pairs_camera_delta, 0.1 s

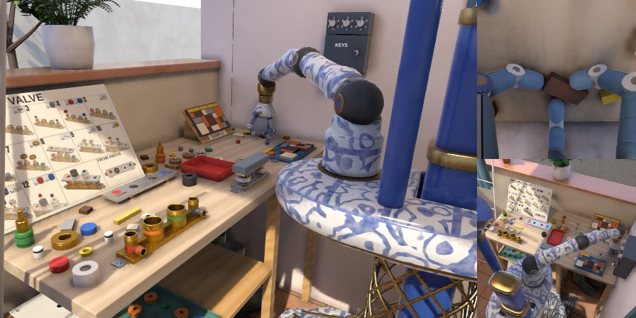R 107 -97 1549, -3 93 36, -52 -33 79, 32, tips 0 -24 132, 21 12 132, -21 12 132. Base. Camera 1193, 3 -95 -32

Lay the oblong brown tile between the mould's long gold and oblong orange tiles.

position x=-1 y=+0 z=+0 grip=-2 thumb thumb_x=+0 thumb_y=+2 thumb_z=+0 index index_x=-2 index_y=-1 index_z=+0 middle middle_x=+2 middle_y=-1 middle_z=+0 | base forward=+0 left=+0 turn_left=+0.0
